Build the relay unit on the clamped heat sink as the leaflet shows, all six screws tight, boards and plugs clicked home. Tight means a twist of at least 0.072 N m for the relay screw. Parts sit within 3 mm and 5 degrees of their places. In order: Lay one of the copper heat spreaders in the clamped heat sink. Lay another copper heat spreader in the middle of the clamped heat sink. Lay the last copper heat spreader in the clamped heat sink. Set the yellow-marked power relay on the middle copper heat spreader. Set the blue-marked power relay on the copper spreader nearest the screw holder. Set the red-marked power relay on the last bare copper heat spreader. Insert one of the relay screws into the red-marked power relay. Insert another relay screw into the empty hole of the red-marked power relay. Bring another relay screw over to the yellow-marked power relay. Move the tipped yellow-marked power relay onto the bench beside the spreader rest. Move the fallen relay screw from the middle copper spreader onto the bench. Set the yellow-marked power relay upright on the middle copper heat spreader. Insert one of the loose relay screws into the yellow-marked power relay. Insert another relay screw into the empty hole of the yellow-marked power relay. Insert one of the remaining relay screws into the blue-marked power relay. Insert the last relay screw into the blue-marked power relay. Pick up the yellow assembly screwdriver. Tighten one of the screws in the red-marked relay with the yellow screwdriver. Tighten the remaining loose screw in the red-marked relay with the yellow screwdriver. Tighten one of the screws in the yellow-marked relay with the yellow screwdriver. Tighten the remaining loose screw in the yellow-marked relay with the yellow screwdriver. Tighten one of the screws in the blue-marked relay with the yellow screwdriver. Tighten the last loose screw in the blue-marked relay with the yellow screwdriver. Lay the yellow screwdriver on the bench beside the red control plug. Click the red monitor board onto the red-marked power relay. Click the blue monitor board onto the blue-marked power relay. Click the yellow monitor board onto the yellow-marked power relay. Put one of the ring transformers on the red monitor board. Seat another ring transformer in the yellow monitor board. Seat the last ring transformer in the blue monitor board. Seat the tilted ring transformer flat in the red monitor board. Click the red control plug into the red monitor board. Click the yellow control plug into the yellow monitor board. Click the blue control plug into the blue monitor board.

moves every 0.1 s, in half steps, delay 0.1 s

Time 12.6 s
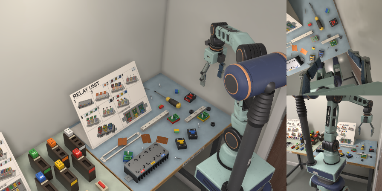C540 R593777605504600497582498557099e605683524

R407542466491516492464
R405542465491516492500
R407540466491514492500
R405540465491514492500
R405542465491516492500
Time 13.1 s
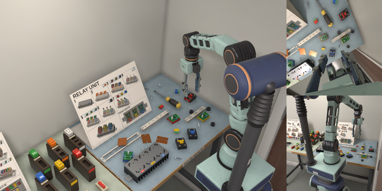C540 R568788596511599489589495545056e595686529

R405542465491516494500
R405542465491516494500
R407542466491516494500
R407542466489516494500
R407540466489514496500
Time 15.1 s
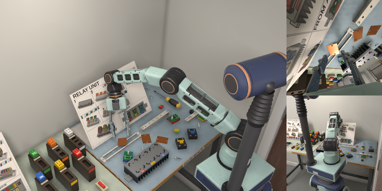C540 R483829562515586451599485503056e540736550

R500500500
hold
hold
R503514494500500502500
R506526489499498506500
R509530487
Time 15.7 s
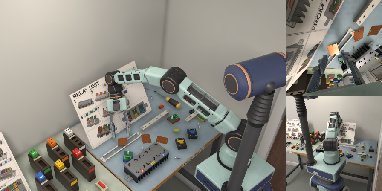C540 R484831561514586451599486504056e540735550

R506528489
R502524492
R501518494
R501510496
hold
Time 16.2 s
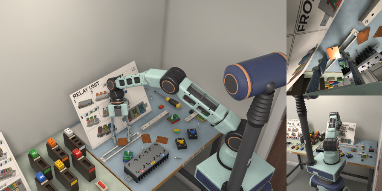C540 R485837559513586451599488504056e540735550

R500500500
hold
R502500500502500500484
R500500500
hold
hold
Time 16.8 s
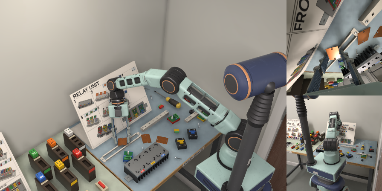C540 R485837558512587452599488504044e540734549

hold
hold
R503474496500498502500
R507450485500492502500
R519442455504480503500e513440456
R529450424505468505500
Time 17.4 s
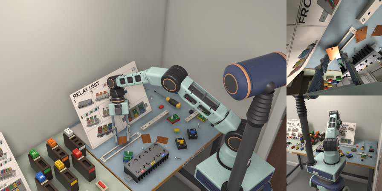C540 R485832557513587452599489507044e541731548

R537460405507458507500
R541472402507454507500
R542478398507454507500
R540480400504454509500
R539482402502454509500
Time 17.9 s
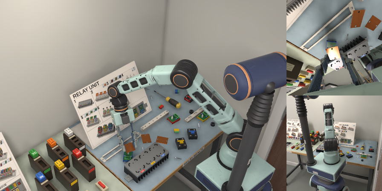C540 R496822533522591464591495542044e548711531

R536488409502458509500
R525502432501468506500
R517514454499480504500
R508512481500492502500
hold
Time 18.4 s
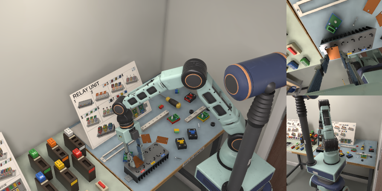C540 R504821512525593474572499569044e555702520

hold
hold
hold
hold
R498508500
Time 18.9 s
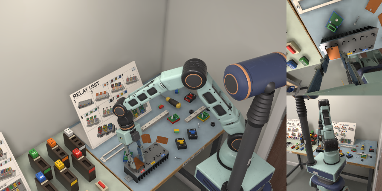C540 R504822512525593475571500570044e555702520

R498516498
R498518498
R500516500
R502510500
hold
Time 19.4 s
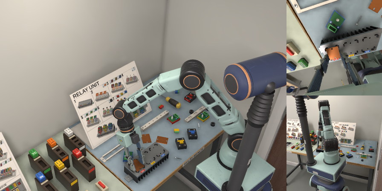C540 R504825511525593475571500570044e553704520

hold
R500504500500500500512
hold
hold
hold
hold
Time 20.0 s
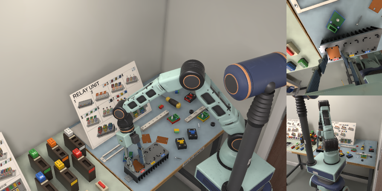C540 R504825511525593475571500570056e553704520

hold
R500494502
R500480502
R500476500
R500486500
R498496500
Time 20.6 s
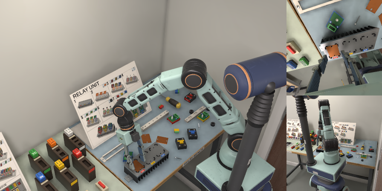C540 R504822512525593475571500570056e554702520

hold
hold
R506490522500506500496
R511484549500514502500
R517488579501524504500
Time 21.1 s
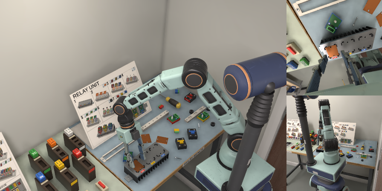C540 R505820515524594474573500568053e555702520

R522500596502530502500
R522508606502530502500
R523514610504532503500
R523514610504532503500
R525514611504532503500
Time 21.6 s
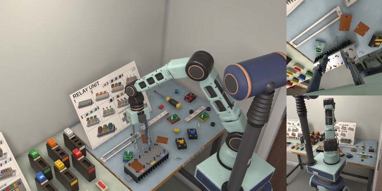C540 R510821542513595470589502545052e561700530

R524514609504532503500
R522518598506528503500
R515528568504520501500
R509532536502512500500
R503522515502506500500
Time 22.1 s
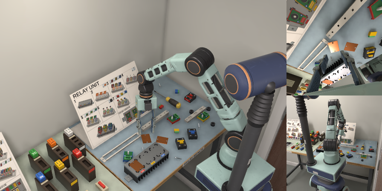C540 R515827566504595470598503522052e562704541

R501506504
hold
hold
hold
R501516496
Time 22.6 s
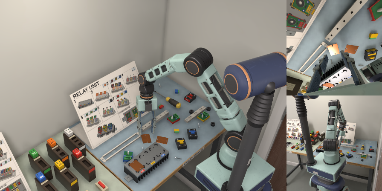C540 R516829567503596471598503520052e561705542

R502532492
R502538490500498498500
R502534492
R501526494502500500500
R501520496
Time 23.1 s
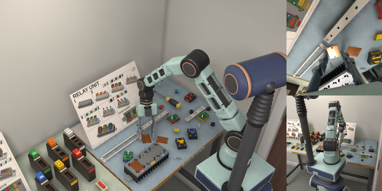C540 R516837565505596471598502521052e559707543

R500510498
R500504498
hold
hold
R500504500500500500488
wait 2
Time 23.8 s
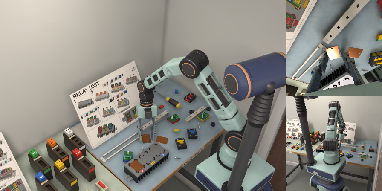C540 R516838565504596472598502521052e558708544

hold
hold
hold
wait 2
R498478498
R498452491500498500500
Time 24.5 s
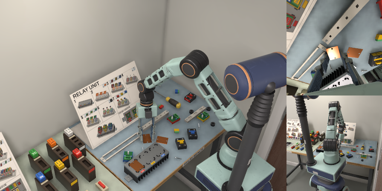C540 R516838565505596472598501521044e558708544

R499432471500490500500
R500426447498480498500
R498438424496470497500
R497454408496464497500
R499470402496460497500
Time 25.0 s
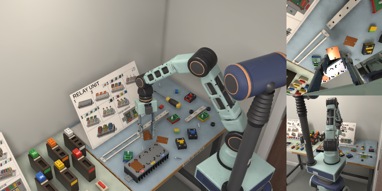C540 R516822554509596472594502535044e565699534

R499476398495460495500
R499486400497460495500e496492458
R499498408496464497500e491498462
R500518437496474497500
R500532469498488500500
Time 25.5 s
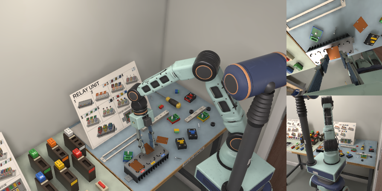C540 R516817528521595476575500566044e565696523

R498524489498496500500
hold
R500500500
hold
hold
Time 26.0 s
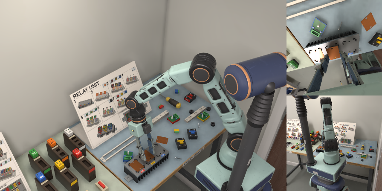C540 R516822523524594476571500570044e562697522

hold
R500508500
R500516500
R500520500
R502518500
R502510500
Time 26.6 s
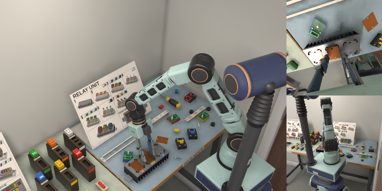C540 R516825523524594476571500570044e561698523

hold
hold
R500504500500500500510
R500504500500500500508
hold
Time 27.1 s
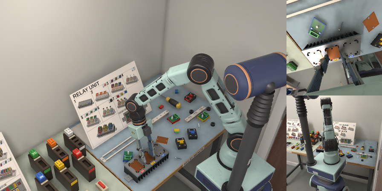C540 R516825523523594476571500570050e560699523

hold
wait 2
R500496500
R500480500
R500474500
hold
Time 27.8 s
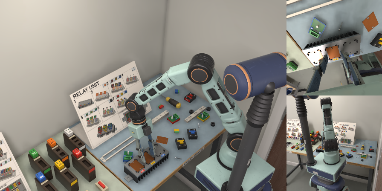C540 R516824523524594476571500570052e562698523

hold
hold
R507488518500494500504
R515476538500486500500
R527476562500478500500
